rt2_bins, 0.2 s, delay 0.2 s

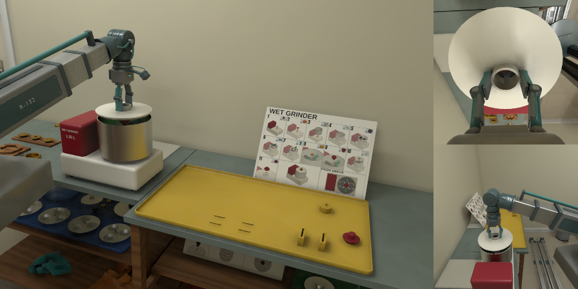R 235 559 290, 0 0 -100, -20 -98 0, 49. Base. Camera 722 -640 654, -11 92 -37, 99 14 5

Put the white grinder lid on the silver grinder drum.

0 128 128 120 128 128 126 152 128 128 128
